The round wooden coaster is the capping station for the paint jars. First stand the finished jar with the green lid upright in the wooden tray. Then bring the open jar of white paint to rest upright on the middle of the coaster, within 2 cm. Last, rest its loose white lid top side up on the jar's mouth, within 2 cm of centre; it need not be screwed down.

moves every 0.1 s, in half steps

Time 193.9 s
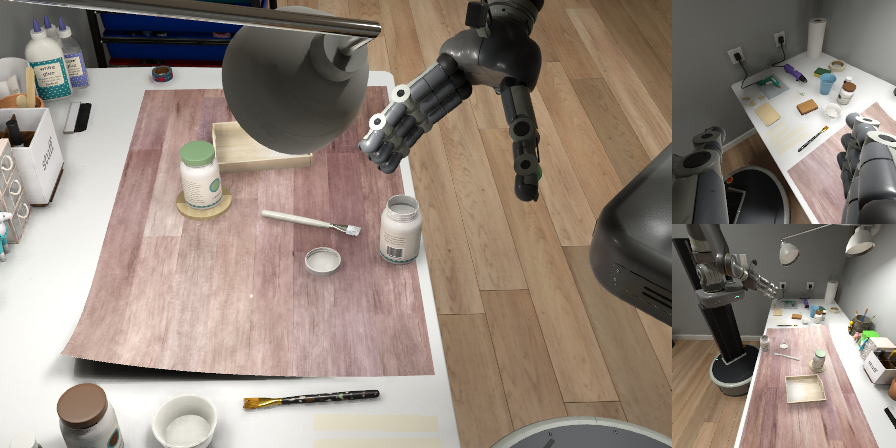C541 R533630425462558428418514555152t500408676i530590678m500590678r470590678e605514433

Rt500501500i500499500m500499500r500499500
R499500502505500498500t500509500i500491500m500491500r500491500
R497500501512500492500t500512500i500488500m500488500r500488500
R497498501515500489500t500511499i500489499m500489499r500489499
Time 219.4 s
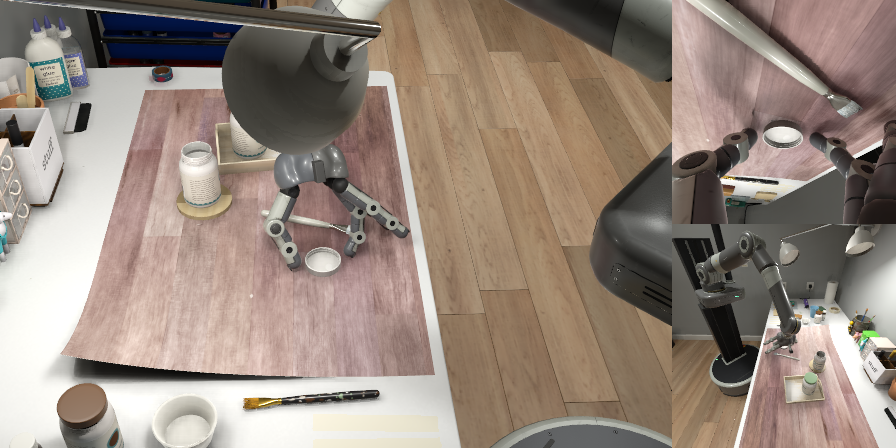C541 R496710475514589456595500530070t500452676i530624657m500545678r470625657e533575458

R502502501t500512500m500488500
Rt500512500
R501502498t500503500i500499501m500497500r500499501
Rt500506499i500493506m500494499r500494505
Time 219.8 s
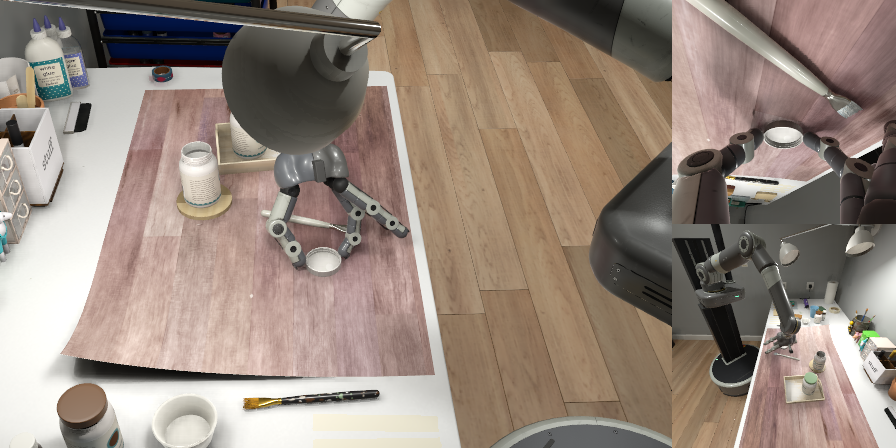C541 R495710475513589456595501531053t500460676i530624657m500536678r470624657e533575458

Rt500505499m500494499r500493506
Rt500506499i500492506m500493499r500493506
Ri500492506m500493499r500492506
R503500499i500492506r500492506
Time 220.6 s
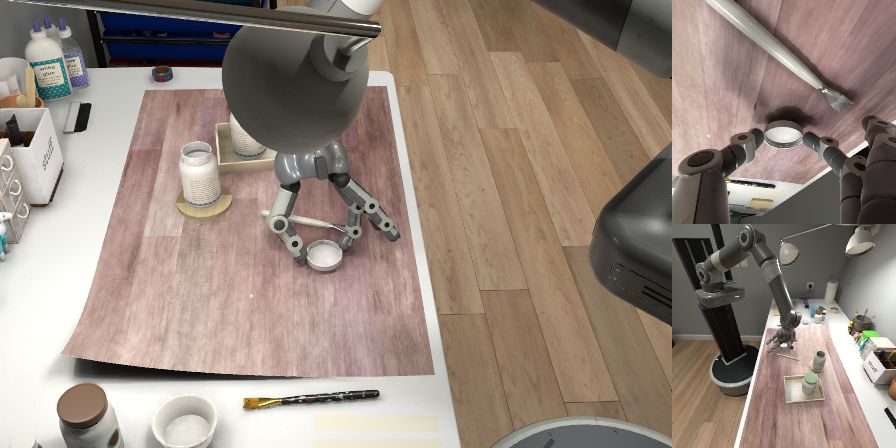C541 R496706476513593466594499534051t500461676i530605671m500535678r470606671e534570453

R500458504528488505500r500496502
R502458505530484506500i500496502r500495502
R502468510527480507500
R503480514527478507500
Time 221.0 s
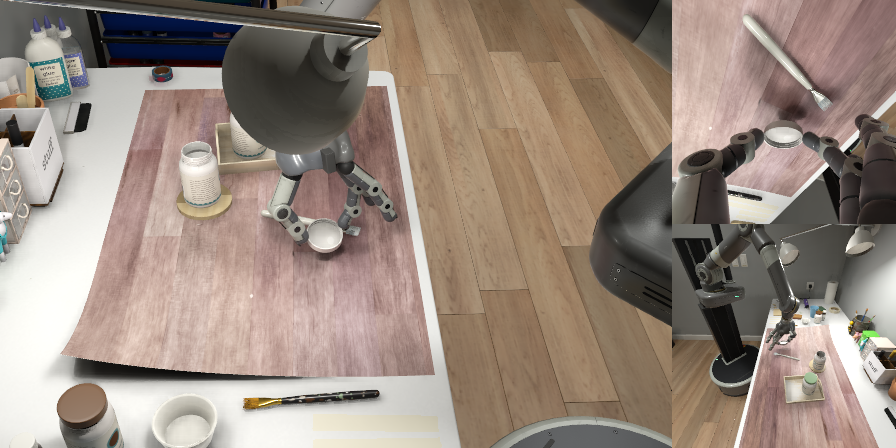C541 R496698478510599488589496545051t500461676i530600674m500535678r470601673e537558441

R505490519525476508500
R505496519524474510500
R506498522523474512500
R504498521521474513500
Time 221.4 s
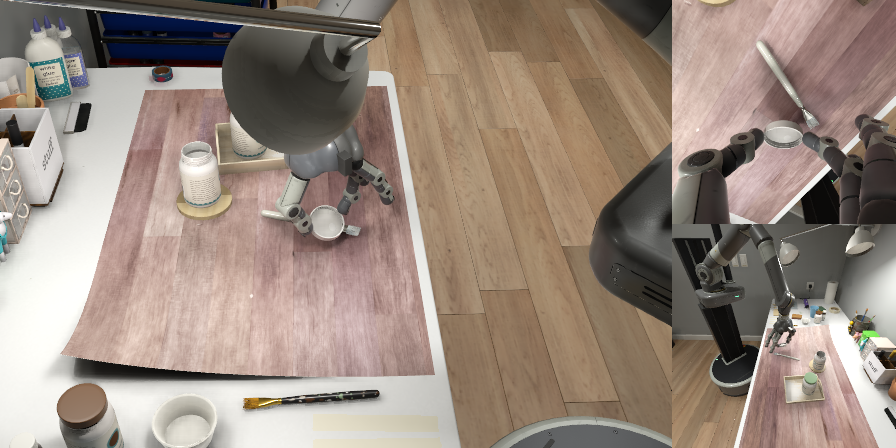C541 R497697483502600507579494561051t500461676i530600674m500535678r470601673e539552435

R504498521520474515500
R506498522520474515500
R506498522520474515500
R508500523519476517500
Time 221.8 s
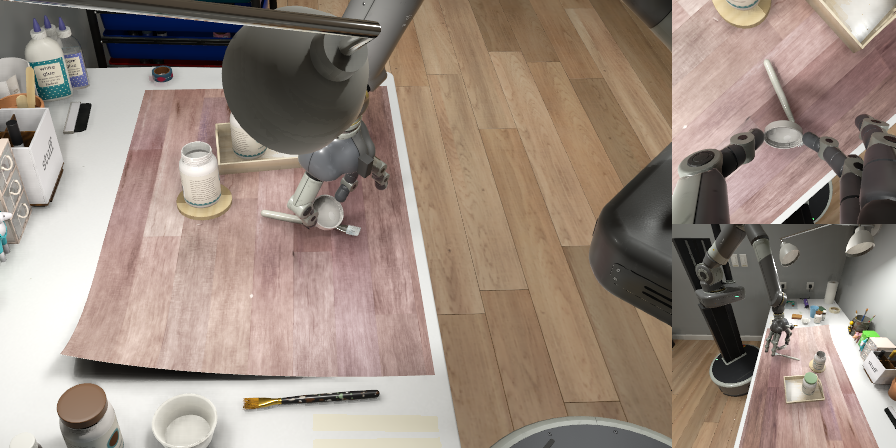C541 R498697489488597521565492575051t500461676i530600674m500535678r470601673e543547435

R508498523518476518500
R510500524518476520500
R508502527517478522500
R507504529517478522500
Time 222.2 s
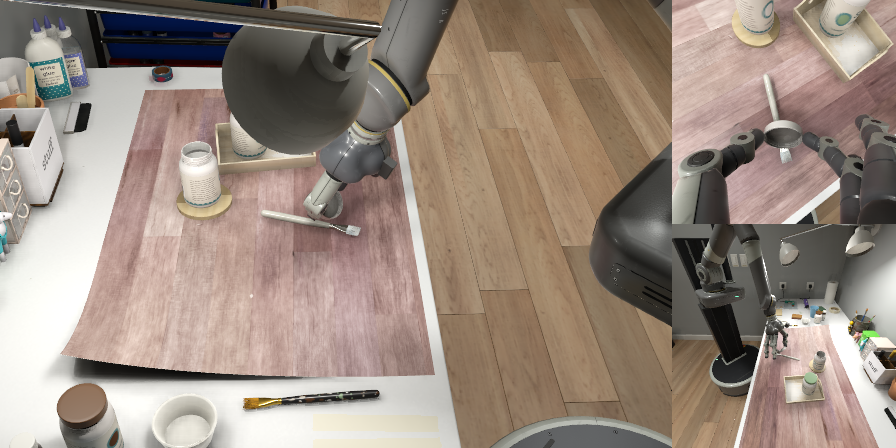C541 R499697495469590529552490585051t500461676i530600674m500535678r470601673e550543448

R507504529518480525500
R507506529516482528500
R507508529514484528500
R507512531514484530500
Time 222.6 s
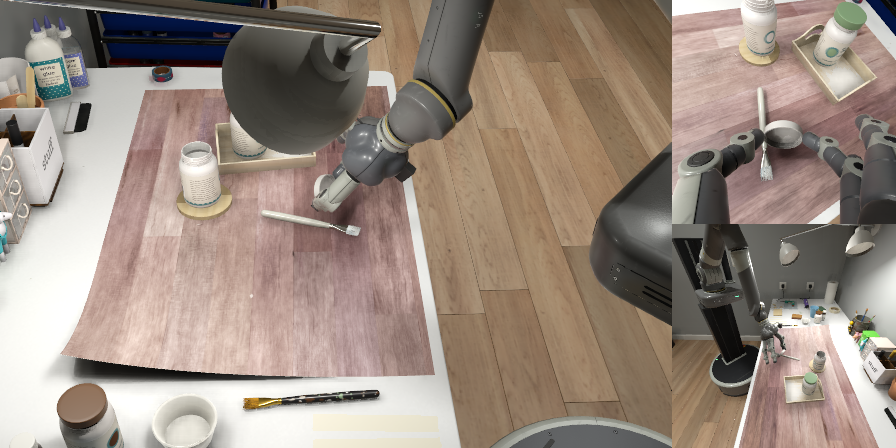C541 R500698501447578535542488590051t500461676i530600674m500535678r470601673e556547466

R507512531514482530500
R509512530514482530500e523554581
R508510532513484531500e523562579
R508512532511484531500e529568581
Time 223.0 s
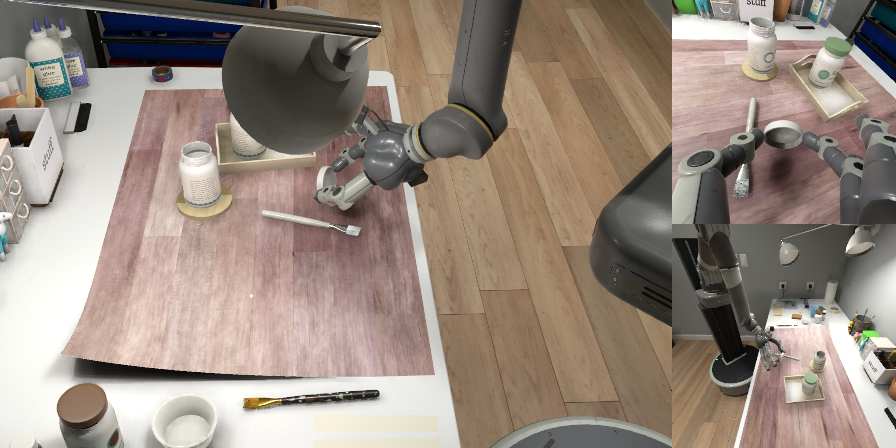C541 R501699508428560534533487594051t500461676i530600674m500535678r470601673e561558483

R508514534511482531500e535574582
R508514534510482532500e539580577
R508512534510482532500
R508512534509484530500
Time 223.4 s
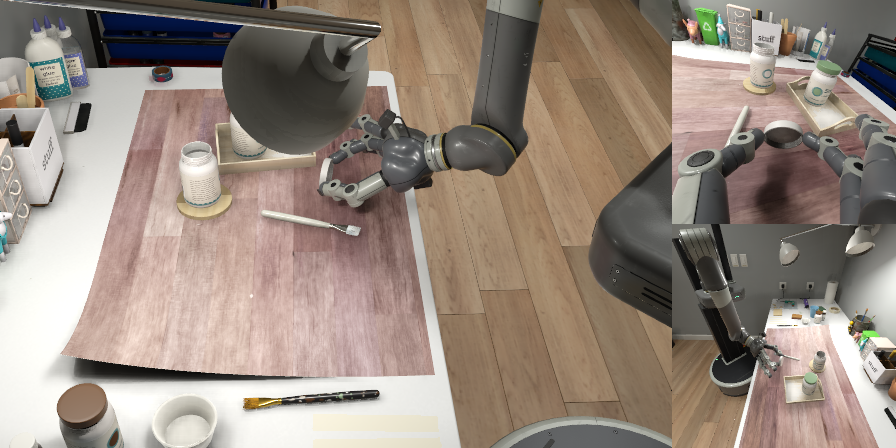C541 R501701515412539527523485596051t500461676i530600674m500535678r470601673e569574499

R509512530506484526500
R507512525505486524500
R505510519503490519500
R504506512502494512500
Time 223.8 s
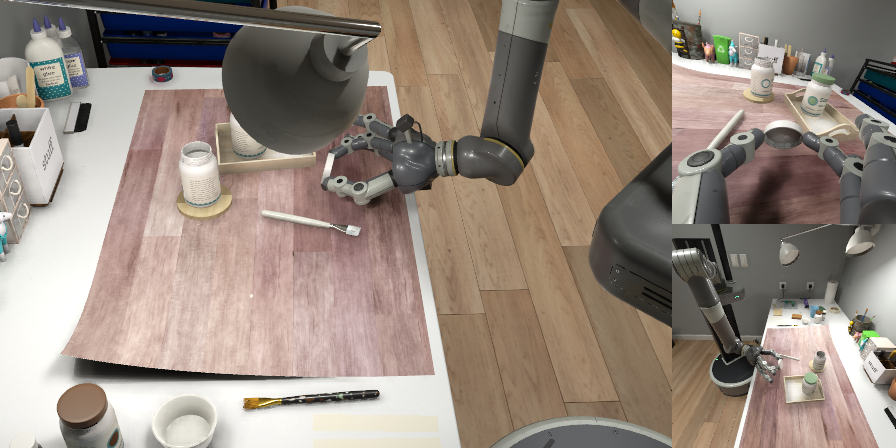C541 R502703520405524520516485597051t500461676i530600674m500535678r470601673e577587508

R502502505502498505500
hold
hold
hold
R500508500
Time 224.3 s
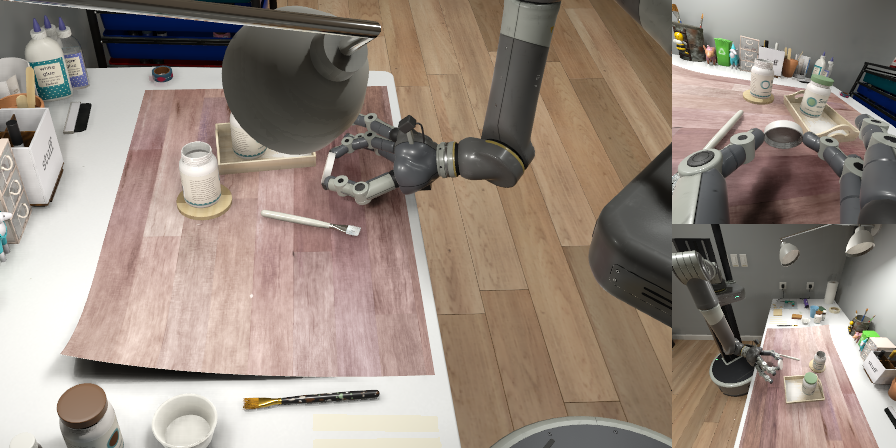C541 R503703520405522519516484597051t500461676i530600674m500535678r470601673e578589509

R500514500
R500516500
R500514500
R503510499502500501500
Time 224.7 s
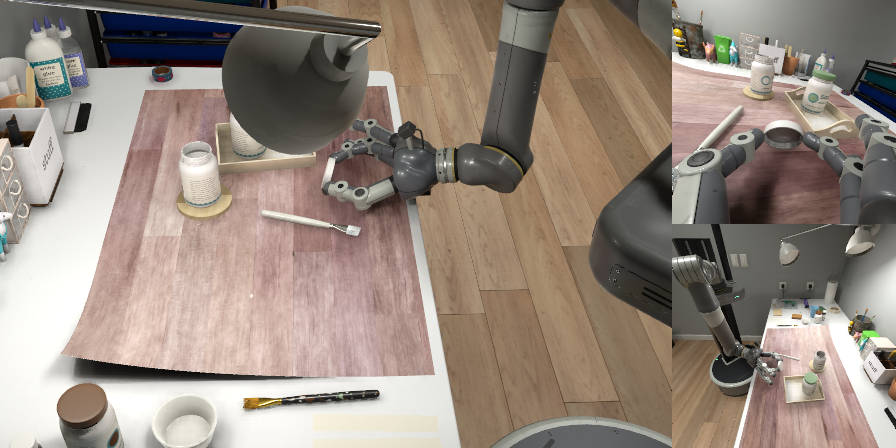C541 R503706520405522519516484597051t500461676i530600674m500535678r470601673e578592510

R503506499503500499500
R506506500503500497500
R509506499502500496500
R510506498498500495500
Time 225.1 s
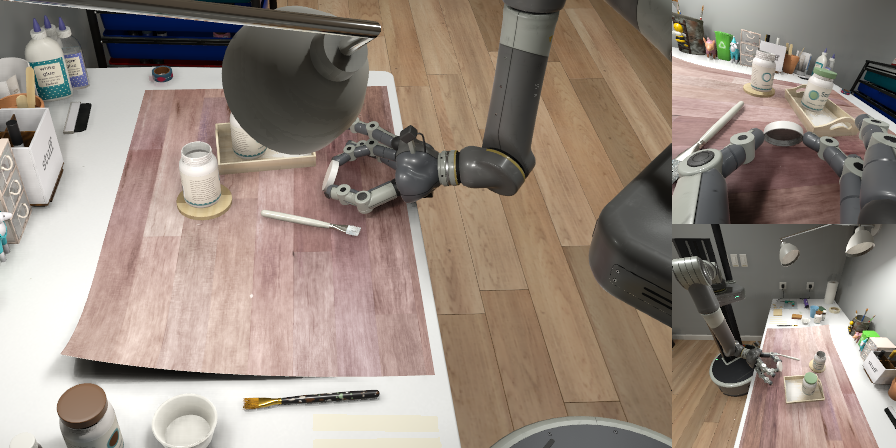C541 R504707520405523520516482597051t500461676i530600674m500535678r470601673e578593510

R510506498498502495500
hold
hold
hold
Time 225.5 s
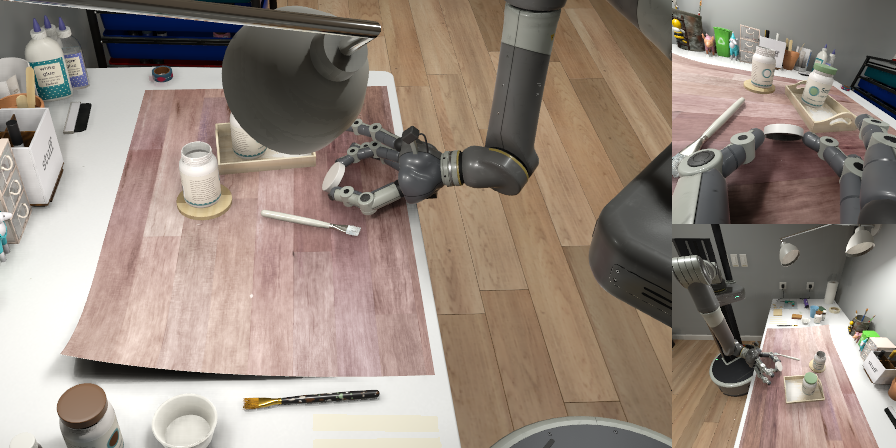C541 R505708520405525520516483597050t500462676i530600674m500535678r470601673e578592510

Rm500494499r500499501
Rt500501500m500498500r500500501
Rt500499500m500501500r500500499
Rt500498500m500502500r500500499
Rt500496500m500503500
Rt500495500m500504500r500501500
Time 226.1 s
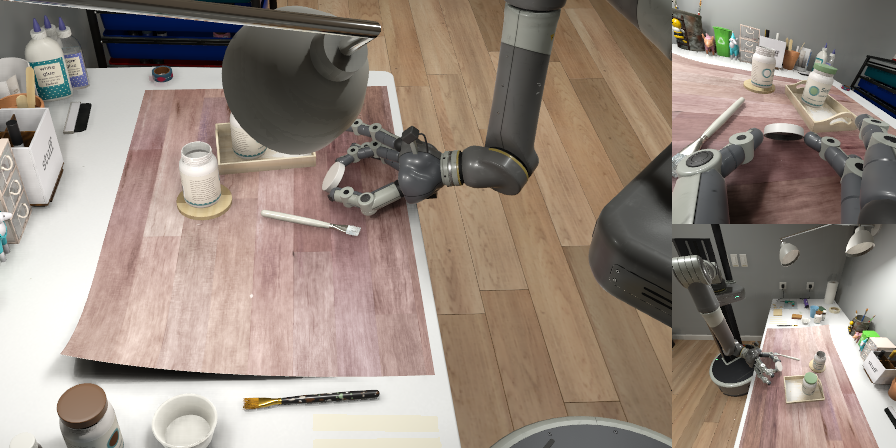C541 R505708520406526520516483597056t500459676i530600674m500538678r470600673e577592510

Rt500492500i500512493m500508500r500510495
Rt500494500i500516490r500513493
Ri500518488r500515491
Ri500514490r500513491
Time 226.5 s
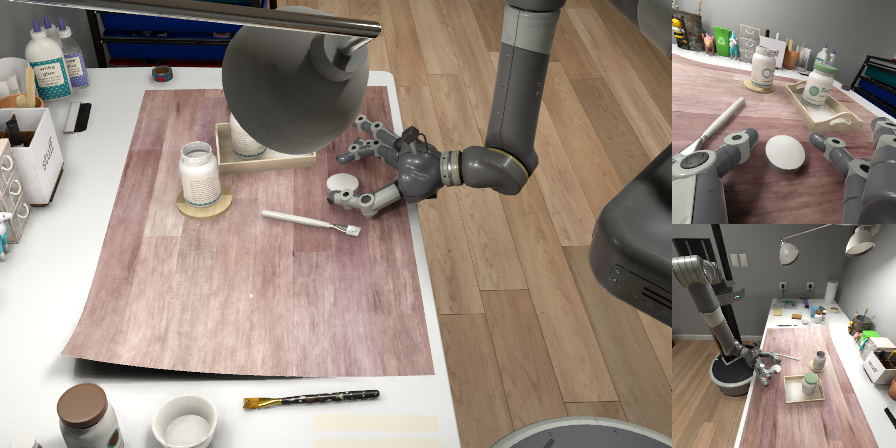C541 R505708520406526520516483597068t500453676i530617663m500545678r470615665e577592510

Ri500509493r500511492
Ri500505495r500507494
hold
Ri500502498r500502498
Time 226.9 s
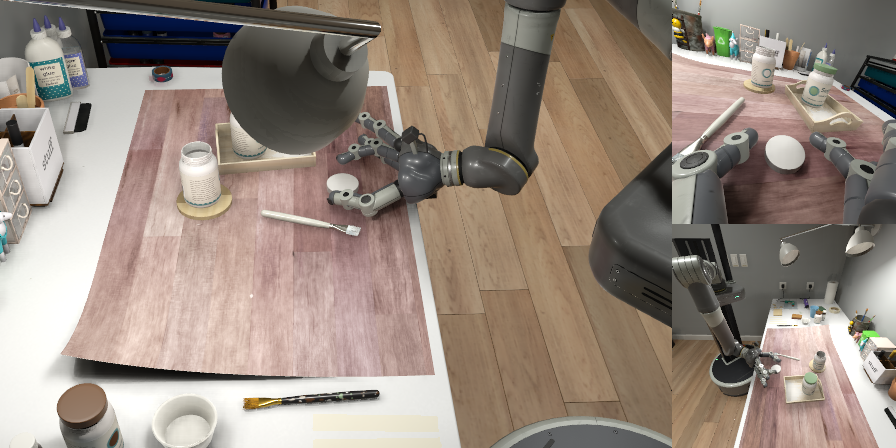C541 R505708520406526520516483597069t500453676i530623658m500545678r470621660e577592510

Rr500504496
hold
R500500500500502496500
R500498500497506492500e483478489
R500496500493510486500r500503497
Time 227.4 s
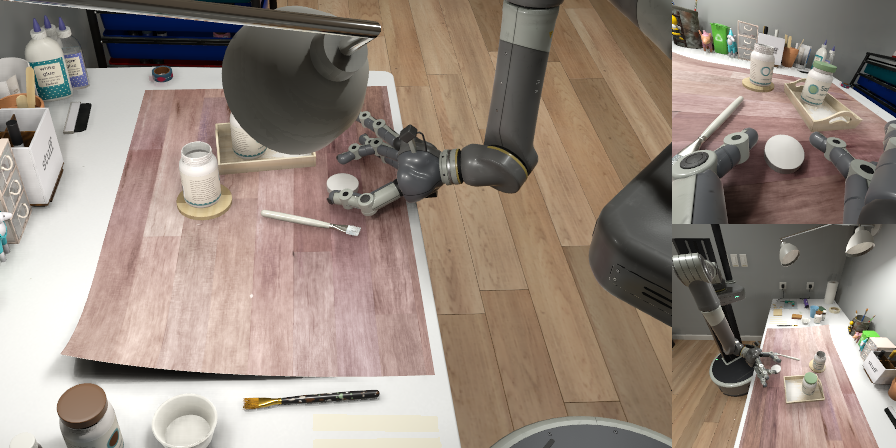C541 R505708520407529522518483597069t500453676i530625657m500545678r470622660e576590509

R498496499491514479500
R498496499490518476500
R498494499489520474500
R498494499486520472500r500503497
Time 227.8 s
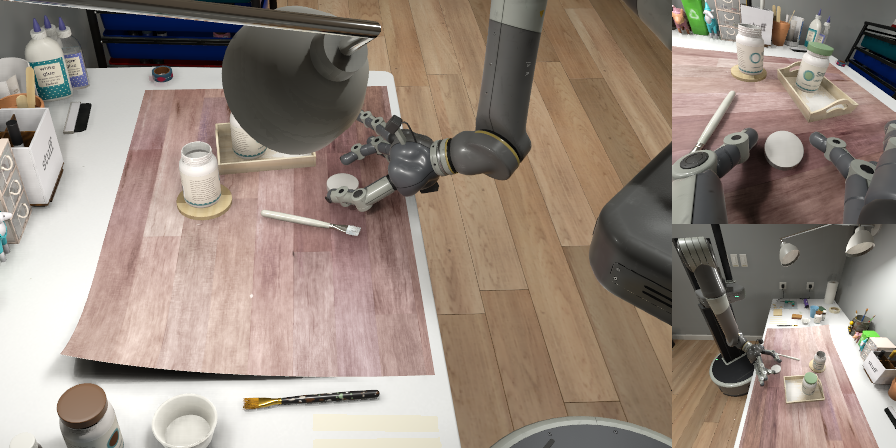C541 R505708520416546531528487595069t500453676i530625657m500545678r470621660e570577502

R498494499486520472500
R497494501486520472500
R497494503483520473500r500503497e468440437
R497494501481520473500
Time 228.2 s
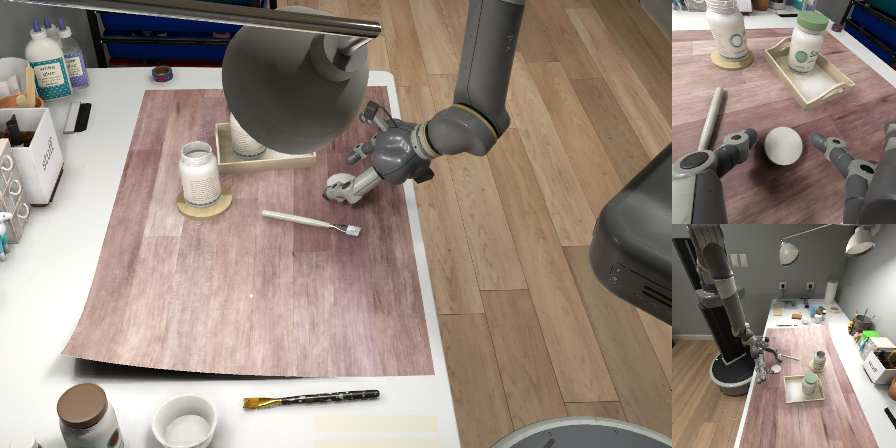C541 R505707520433565535540492591069t500453676i530625657m500545678r470620662e563564490

R497494501481520473500r500503497
R497494503481518473500r500503497
R497496503480518474500r500503497
R497494503480518474500r500503497
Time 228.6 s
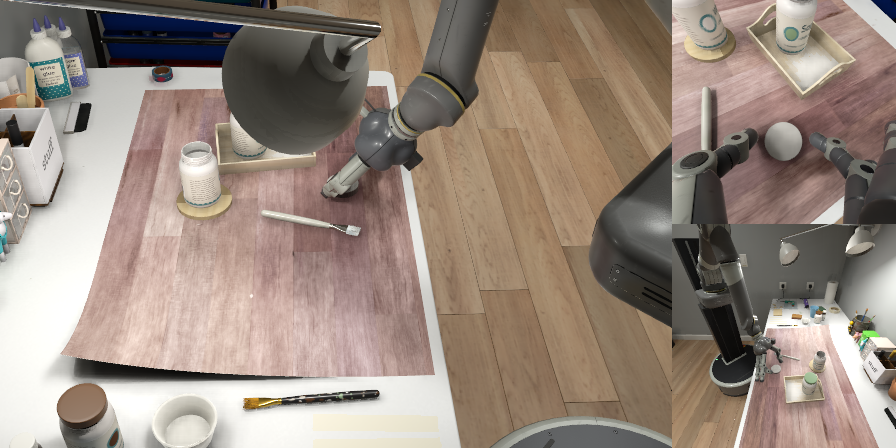C541 R505707520452581533552496586069t500453676i530625657m500545678r470617663e560555480

R496494505480518476500
R496496505479516478500
R498498506482512482500
R498506504488508488500r500506495
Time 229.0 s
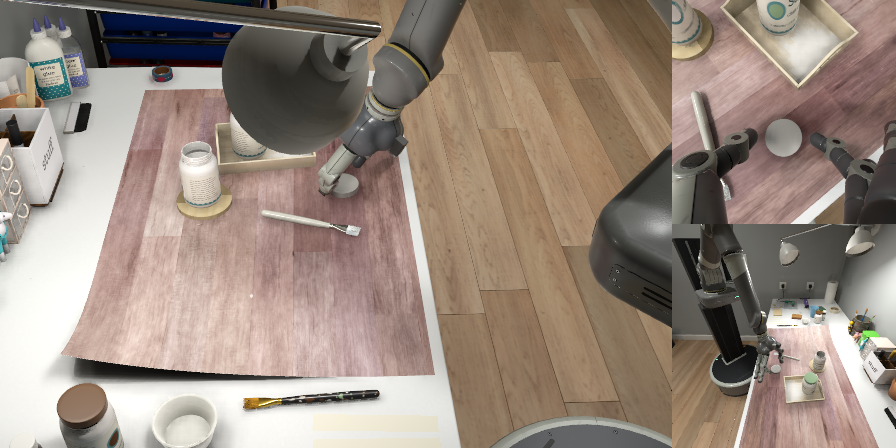C541 R505706521469592524561500579069t500453676i530625657m500545678r470616665e559553477

R499516502492506492500
R499520502
R500518500499500497500r500505496
R500510500r500505496
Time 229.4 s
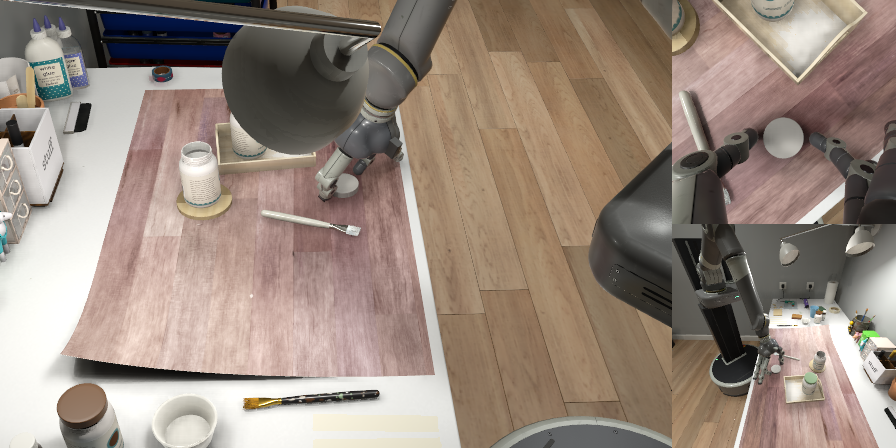C541 R505710521473594521563500577069t500453676i530625657m500545678r470619662e557556478

Rr500505496
Rr500504496
hold
Rt500504500m500496500
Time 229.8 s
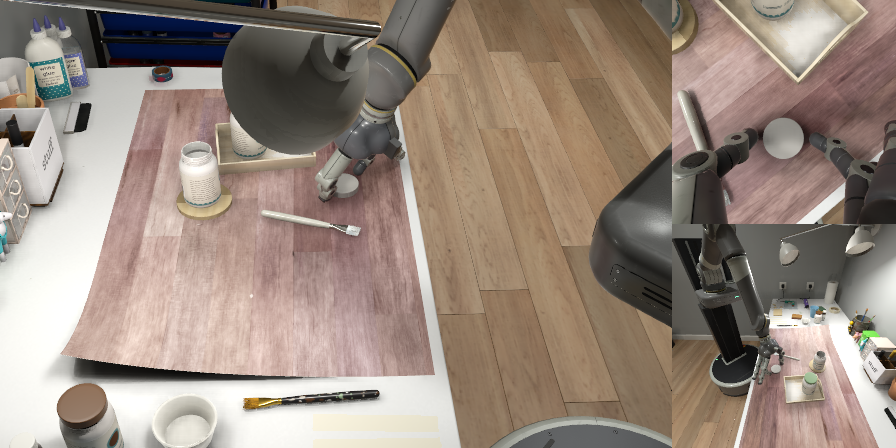C541 R505710521474594522563500577069t500453676i530625657m500545678r470622660e557556478

R502502501t500512500m500488500
R502500501
Rt500501500m500498500
Rt500504499i500496503m500495499r500502498
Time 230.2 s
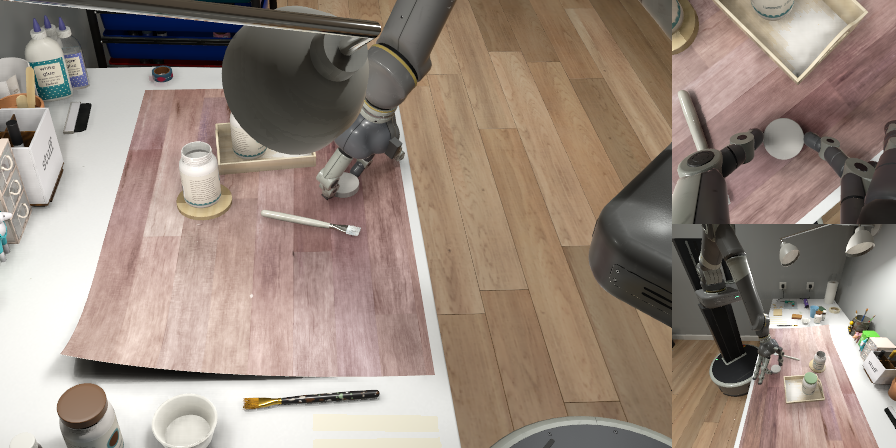C541 R505710521474594521563500577054t500460676i530625657m500537678r470621661e557556478

Rt500505499i500493506m500493498r500497502
Ri500493506r500495504
R500500500t500506499i500492506r500495504
Ri500492506m500494499r500498502
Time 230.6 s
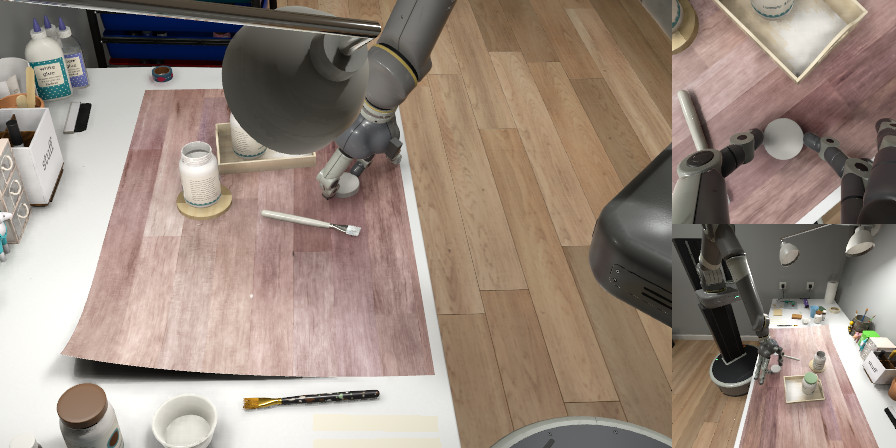C541 R505710521474594521563500577052t500461676i530617663m500536677r470613667e558556478

R500498500i500492506r500499501
R498486499i500492505
R496470498i500492505
R490456498i500493504r500499501
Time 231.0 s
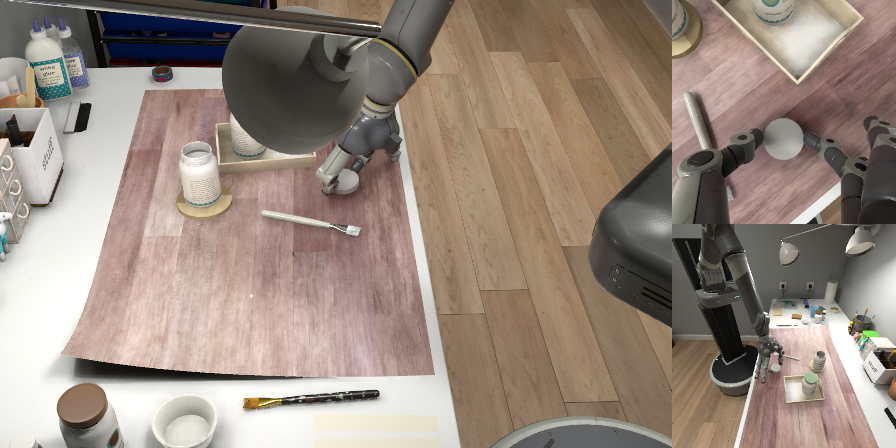C541 R505706521474594521563500577052t500461676i530607670m500536677r470611668e559554477

R483446495500498500500i500493504
R469436491500496500500
R453428487500496500500
R432434480500496500500
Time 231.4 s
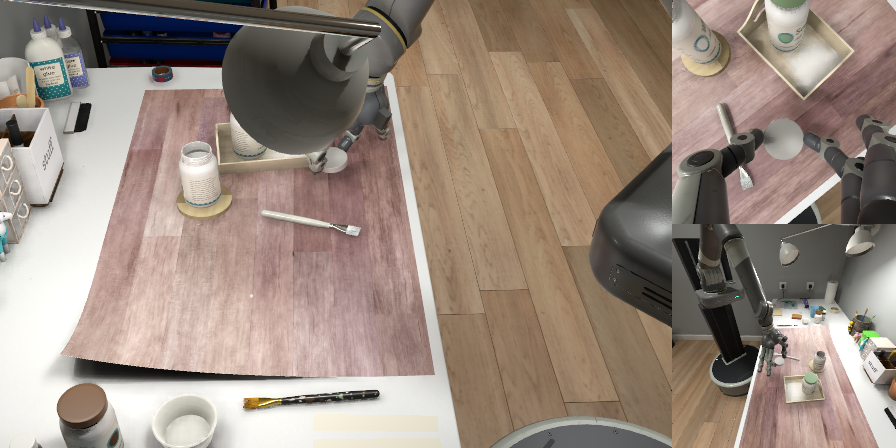C541 R498693519473594521562500579052t500461676i530601673m500536677r470611668e561546470

R418448474498494499500
R409462473498494499500
R405468473500494500500e468512478
R404472471500494500500
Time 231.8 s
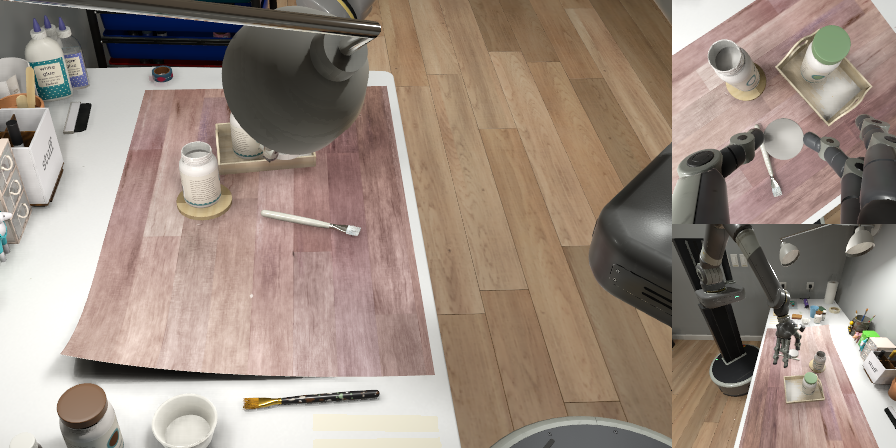C541 R478683513472594519558501581052t500461676i530600674m500536677r470611668e555546464

R404474471502494501500
R416478474502494501500
R427480478499494502500
R450486486499496502500
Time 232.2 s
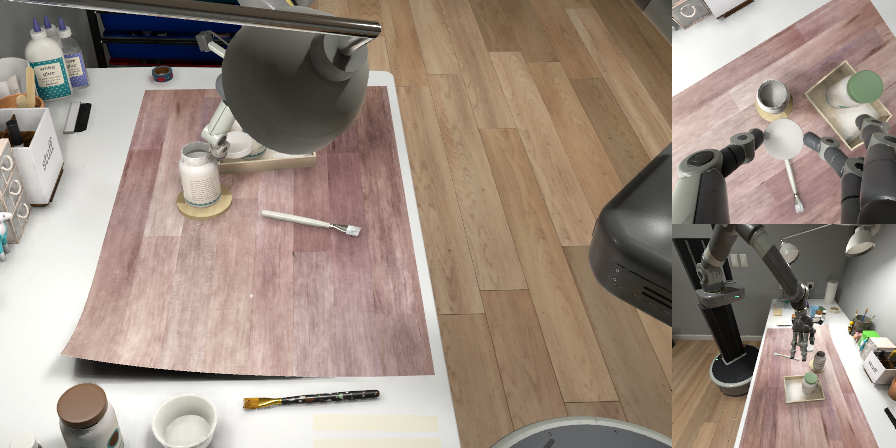C541 R459678507471594518554500584052t500461676i530600674m500536677r470611668e548551459

R466490492
R483496495
R494498498500498500500
hold
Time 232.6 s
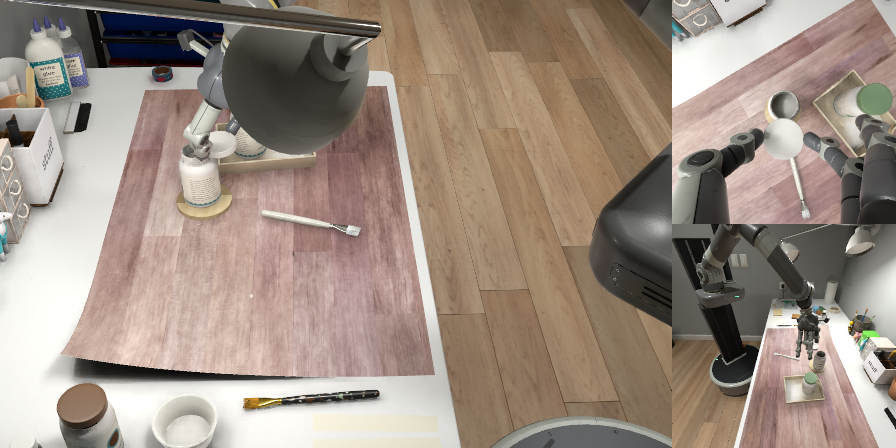C541 R455677506471594518553500585052t500461676i530600674m500536677r470611668e546553458

R502500501
R500500500
R488502508
R473504517
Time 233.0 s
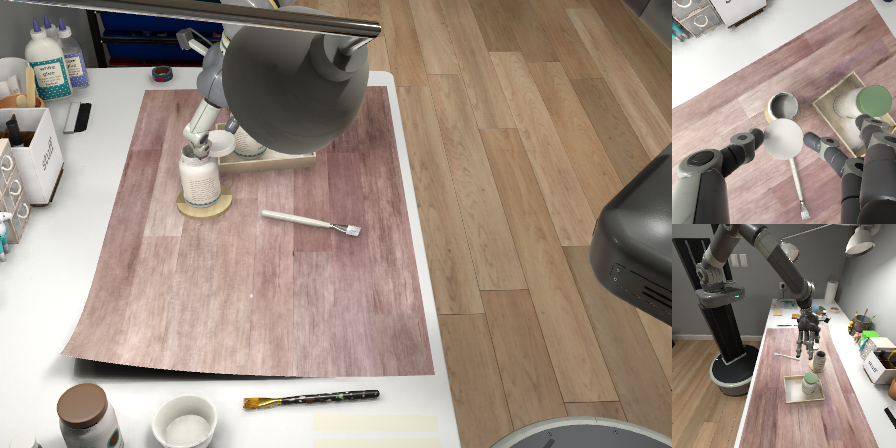C541 R454677506471594518553500585052t500461676i530600674m500536677r470611668e546554459

R460508524
R454510526
R467514523
R481518514
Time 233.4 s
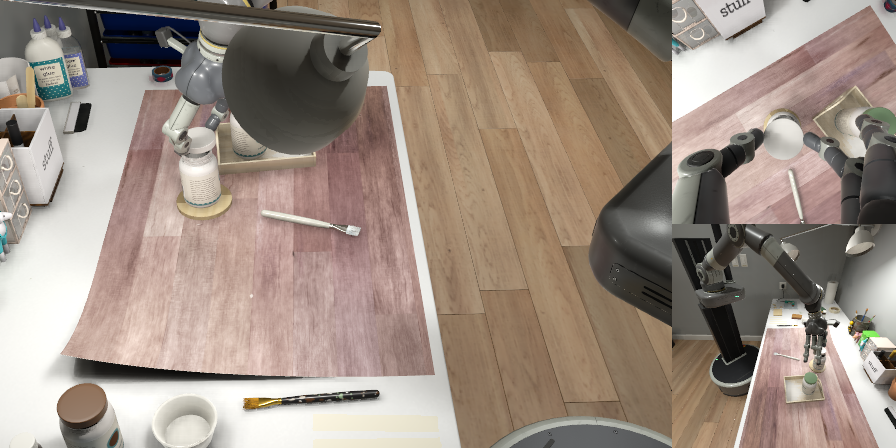C541 R445679512472594517553500585052t500461676i530600674m500536677r470611668e541563462

R491518505
R497514501
R500512500
R500510500
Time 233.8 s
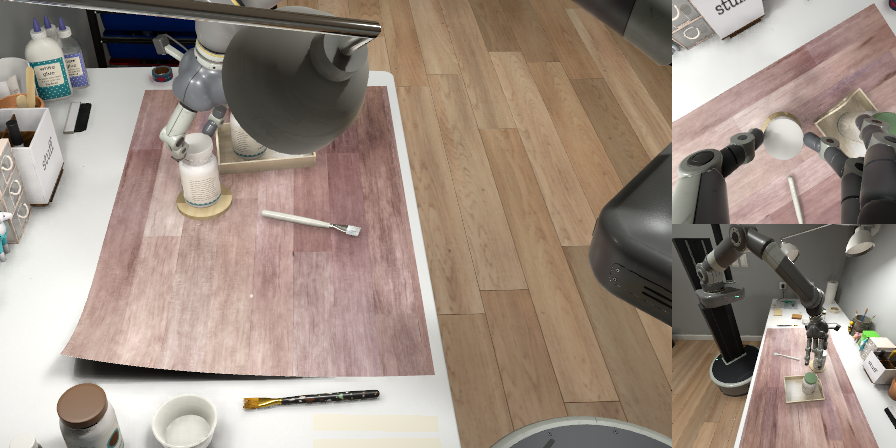C541 R444683512471594518553500585052t500461676i530600674m500536677r470611668e539566462

hold
R500500500
hold
hold
Rt500504500m500495500
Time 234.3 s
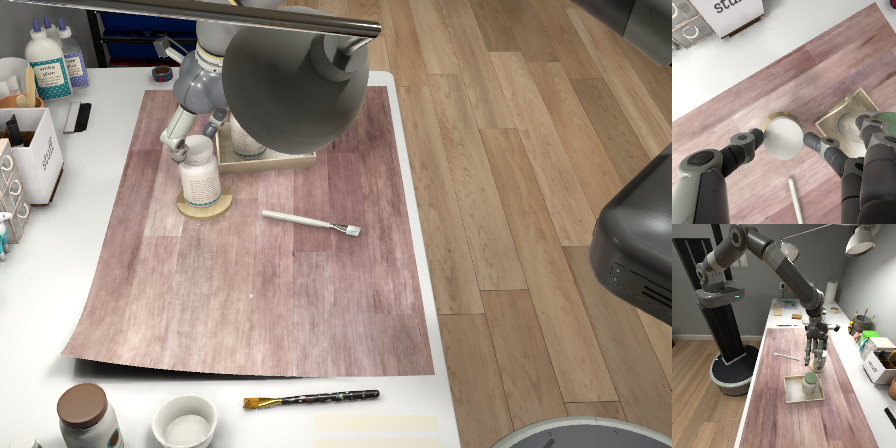C541 R444683512471594518553500585052t500461676i530600674m500536677r470611668e539566462

Rt500501500m500498500
Rt500499500m500501500
Rt500498500m500502500
Rt500496500m500503500
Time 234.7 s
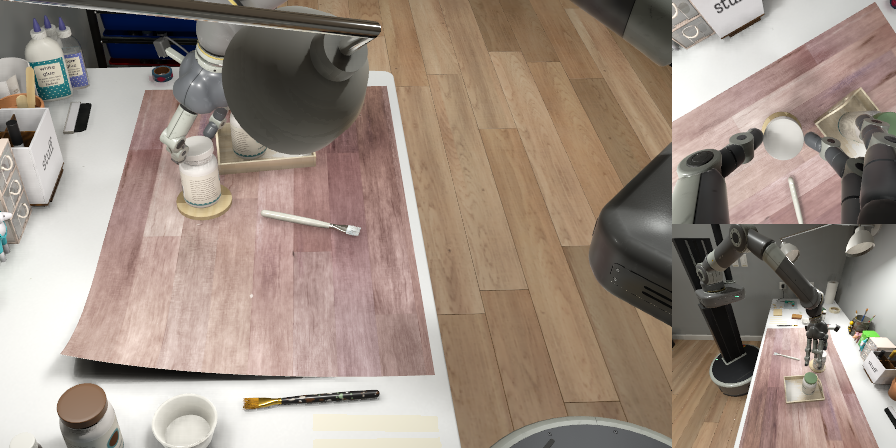C541 R444683512471594518553500585055t500460676i530600674m500538678r470611668e539566462

Rt500495500m500504500
Rt500495500i500512493m500505500r500507495
Ri500516490r500508494
Ri500516489r500511491
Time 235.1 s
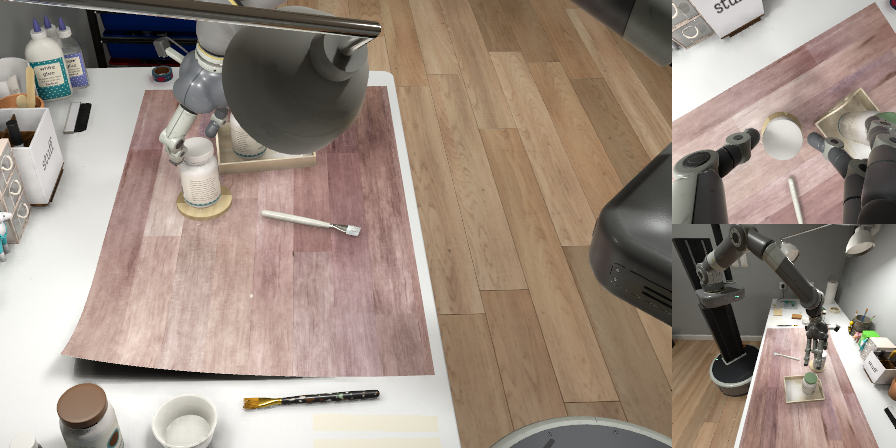C541 R444683512471594518553500585064t500455676i530612667m500543678r470617664e539566462

Ri500513490r500507494
R500498500t500496500i500509493m500504500r500505495
R500484500t500488500i500507495m500512500r500505496
R503468499501500503500t500488500m500512500
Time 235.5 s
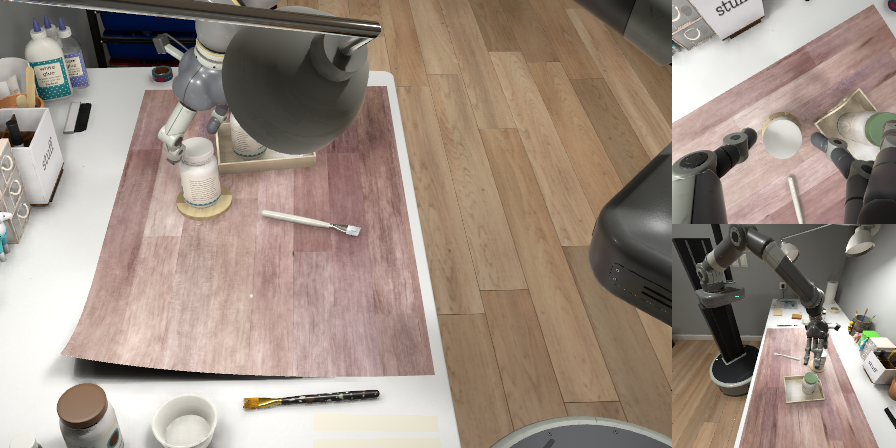C541 R444681512471594518553501585077t500449676i530624657m500550678r470620661e539566462

R515452489505500509500
R532444481511500515500r500505496
R541444474516500524500i500502498
R547452470517502527500i500502498r500502498
